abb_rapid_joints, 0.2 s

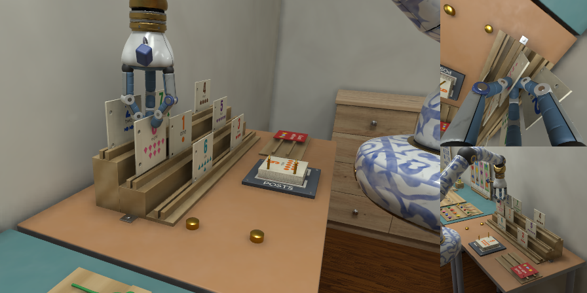R joints -14 47 17 67 -13 68 31, 593 232 165, 1 1 -100, 100 0 1, 3, tips 0 -11 147, 7 5 147, -7 5 147. Torso joints 498. Base. Camera 277 701 301, 34 -89 -31, -93 -37 5
MoveAbsJ [-14.2,46.6,17.0,67.0,-13.1,67.6,31.0], vmax, fine, tool0;
g_MoveTo 3.0;
Set_thumb [0.0,-11.3,147.2];
Set_index [6.8,4.6,147.1];
Set_middle [-7.5,5.1,147.1];
Set_torso [498.3];
Set_base [0.0,0.0,0.0];

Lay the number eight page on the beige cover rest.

MoveAbsJ [-12.8,42.1,17.5,67.9,-11.7,72.4,29.8], vmax, fine, tool0;
g_MoveTo 0.0;
Set_thumb [0.0,0.8,141.7];
Set_index [-3.8,-2.9,139.6];
Set_middle [4.0,-3.4,139.6];
Set_base [0.0,-0.2,0.0];
